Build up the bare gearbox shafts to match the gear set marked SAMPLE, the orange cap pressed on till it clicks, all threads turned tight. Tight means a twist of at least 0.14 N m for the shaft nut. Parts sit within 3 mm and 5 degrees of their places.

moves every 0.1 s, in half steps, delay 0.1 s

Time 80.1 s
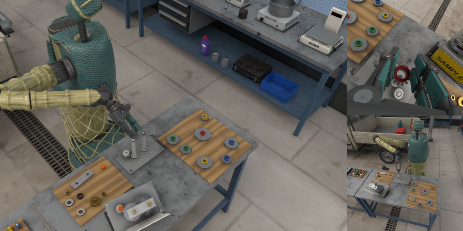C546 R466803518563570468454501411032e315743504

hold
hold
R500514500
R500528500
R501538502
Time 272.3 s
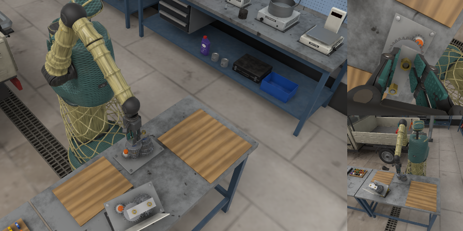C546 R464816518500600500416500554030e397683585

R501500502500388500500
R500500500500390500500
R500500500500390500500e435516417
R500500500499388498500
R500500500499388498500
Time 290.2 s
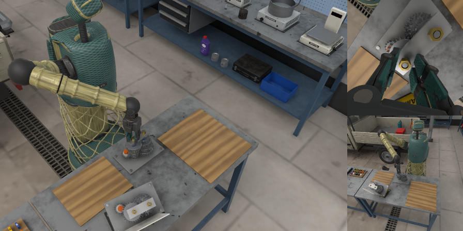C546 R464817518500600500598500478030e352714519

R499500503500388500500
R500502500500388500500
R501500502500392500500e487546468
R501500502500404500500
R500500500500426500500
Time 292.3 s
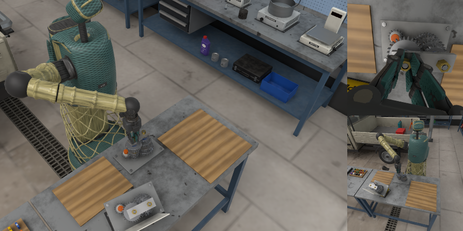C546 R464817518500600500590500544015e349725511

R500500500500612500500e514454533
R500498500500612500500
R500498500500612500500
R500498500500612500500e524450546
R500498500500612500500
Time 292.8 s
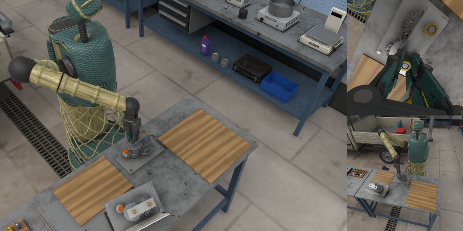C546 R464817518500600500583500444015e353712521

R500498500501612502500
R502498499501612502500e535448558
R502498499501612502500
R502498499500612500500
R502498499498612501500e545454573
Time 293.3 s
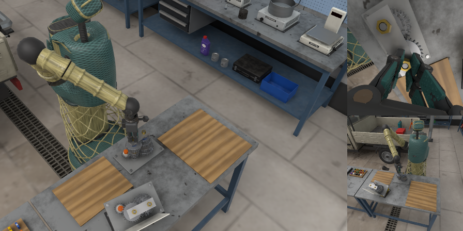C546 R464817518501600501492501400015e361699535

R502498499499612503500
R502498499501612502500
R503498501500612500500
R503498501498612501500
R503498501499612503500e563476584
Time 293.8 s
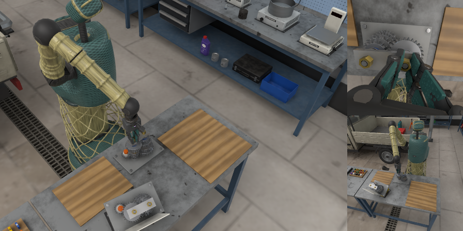C546 R464817518501600501410501457015e374688555

R503498501499610503500
R502498499500612500500
R502498499498612501500
R502498499498608501500e567498579
R503498501498596501500
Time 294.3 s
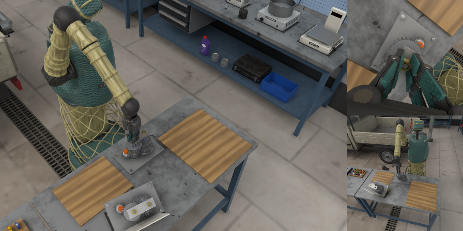C546 R464817518500600500417500556015e391684577

R502498499500574500500
R502498499500540500500
hold
hold
R500500500500500500500
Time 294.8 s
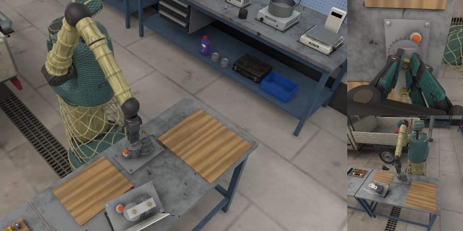C546 R464817518501600500450500587015e401684588

hold
hold
hold
R500500500500500500500
hold
hold
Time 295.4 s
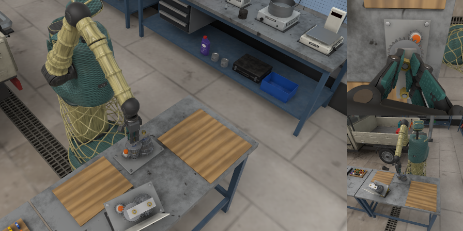C546 R464817518501600500452500588015e401684588

hold
hold
R500500500500498500515
hold
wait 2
R501500502500480500500
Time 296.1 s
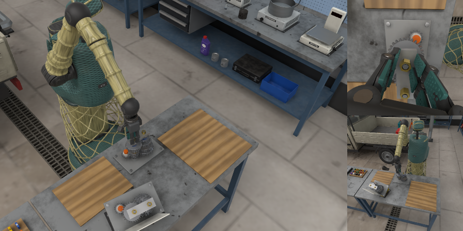C546 R464817518501600500451500587030e401684588

R501498502498446501500
R502498499498418501500
R500498500500400500500
R500500500500392500500e433502416
R500500500500390500500
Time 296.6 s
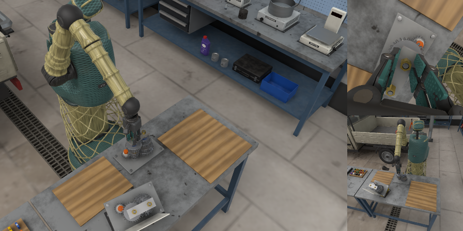C546 R464817518500600500413501549030e392683578

R500500500500388500500
R501500502498388501500e438520418
R501500502498390501500
R500500500500388500500
R500500500500388500500
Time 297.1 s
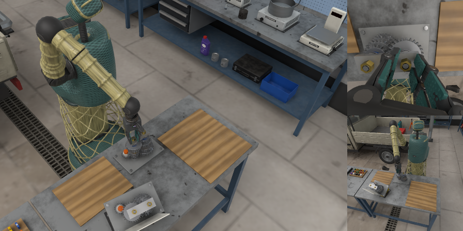C546 R464817518500600499409500458030e375687556

R500500500500388500500e446542420
R501500502500390500500
R500500500500390500500
R500500500500390500500e458552429
R501500502500388500500
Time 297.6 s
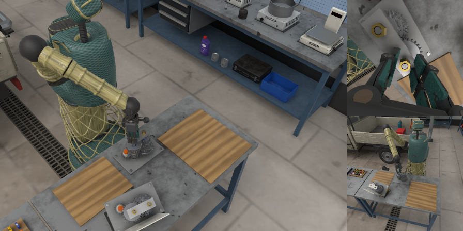C546 R464817518500600500501500400030e362698536

R500502500500390500500
R500502500500390500500e470554446
R499500503500388500500
R498500501500388500500
R500500500500388500500e480552456
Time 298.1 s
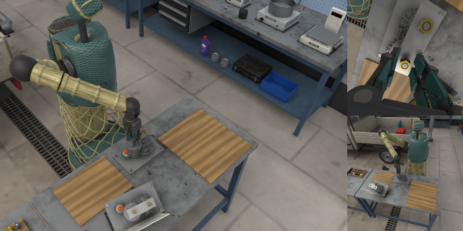C546 R464817518500600500587500451030e353713520

R501500502500388500500
R500502500500388500500e484550463
R500500500500390500500
R501500502500394500500e490544469
R501500502499404498500
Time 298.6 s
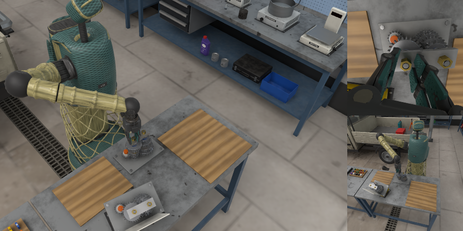C546 R464817518500600500591500542030e349726510

R500502500500428500500
R501500502500466500500
hold
R501500502500500500500
hold
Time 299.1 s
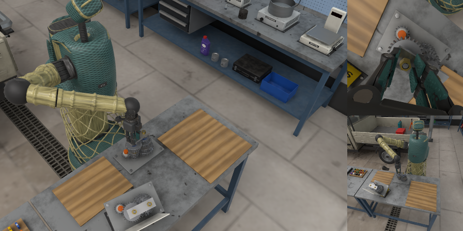C546 R464817518500600500549500587030e347731507

R500500500500500500470
hold
hold
hold
hold
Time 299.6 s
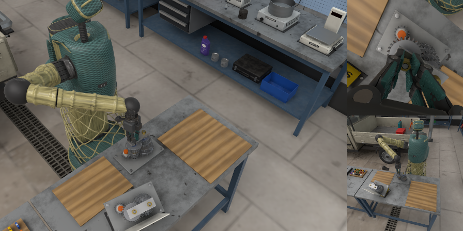C546 R464817518500600500549500587015e347731507

hold
R500498500500516500500
R500498500500548500500e502486508
R500498500500578500500
R500498500500596500500
R500498500500606500500e508460527
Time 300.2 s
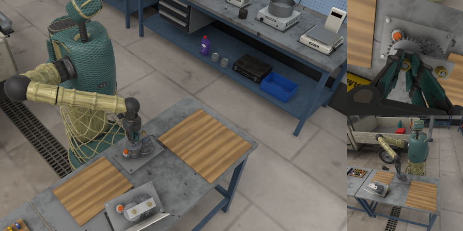C546 R464817518500600500574500567015e348728509

R500498500500610500500
R500498500500612500500
R500498500500612500500e517452539
R500498500501612502500
R500498500501612502500
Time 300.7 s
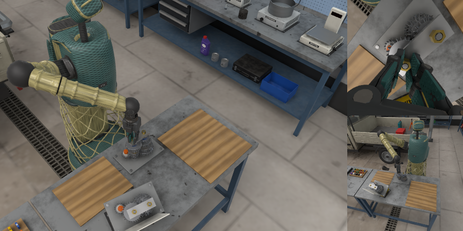C546 R464817518500600500593499462015e351716517

R500498500500612500500e526448550
R500498500500612500500
R502498499501612502500
R502498499500614500500e538448564
R503500501500614500500
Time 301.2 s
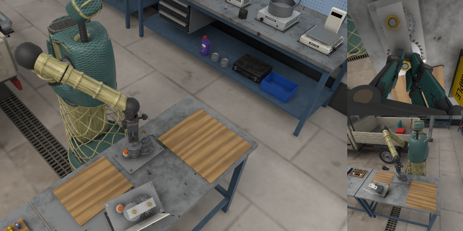C546 R464817518500600500513500401015e359702531

R502500499500612500500
R502500499501612502500e548456574
R502500499501610502500
R502500499498610501500
R503500501498612501500e560468583
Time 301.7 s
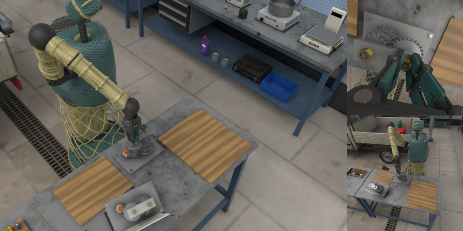C546 R464817518501600501421501439015e371690550

R503500501498606501500
R502500499500590500500
R502498499500570500500
R502498499500554500500
R502498499500540500500
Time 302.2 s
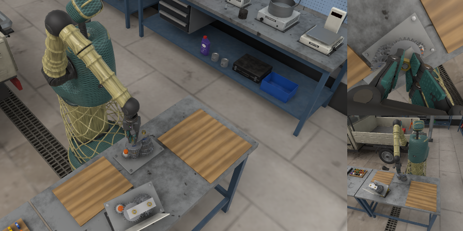C546 R464817518500600500401500517015e384684568

R503498501500528500500
R503498501500518500500
hold
hold
R500500500
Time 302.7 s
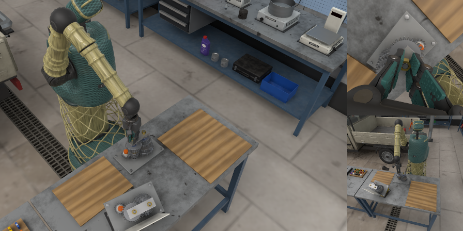C546 R464817518500600500406500534015e388684573

hold
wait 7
R500500500500500500516
hold
hold
hold
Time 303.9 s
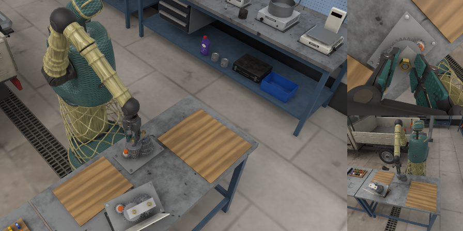C546 R464817518500600500406500535031e388684573

R501492502
R501476502
R498452505498500501539
R491428512
R479414523500500500500
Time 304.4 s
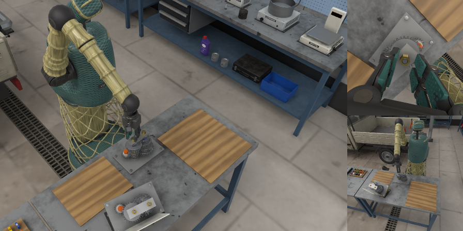C546 R464810519500600500406500535038e386682576

R461412538
R449420549e424462556
R444430556e422466557
R452446550
R465462536e436486513
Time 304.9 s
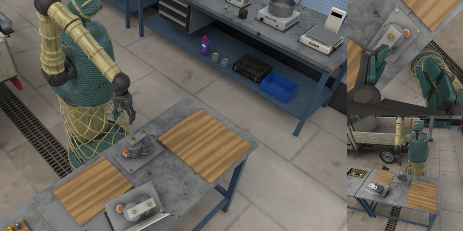C546 R452789530501600499406501535070e369672591

R478478522e435496470
R490492506e459502468
hold
hold
hold
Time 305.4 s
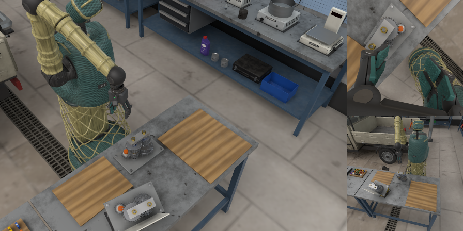C546 R448785534500600500406500535070e357671590

hold
hold
R499500498
hold
hold
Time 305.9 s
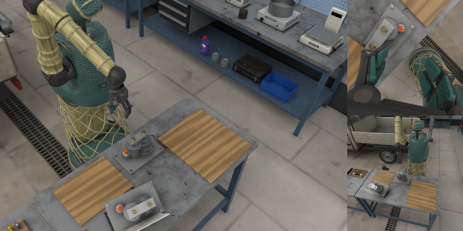C546 R448785534500600500406500535070e357671589

hold
hold
hold
R498500501
hold
R500500500
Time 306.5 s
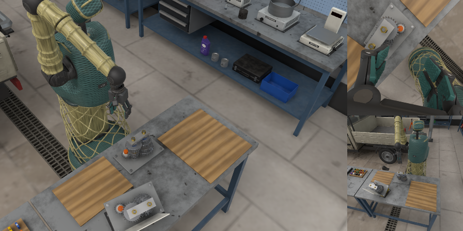C546 R448785534500600500406500535070e357671589

hold
hold
hold
hold
hold
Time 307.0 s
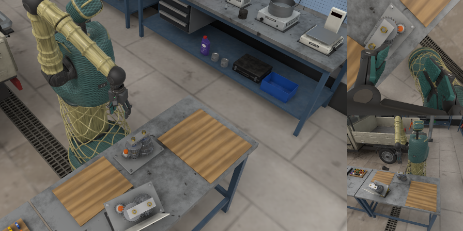C546 R448785534500600500406500535070e357671589

hold
hold
hold
hold
hold
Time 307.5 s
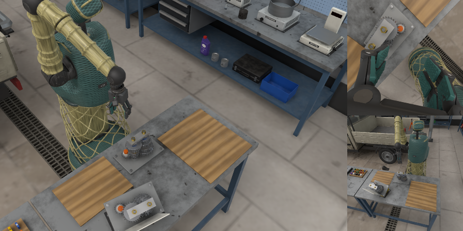C546 R448785534500600500406500535070e357671589

done
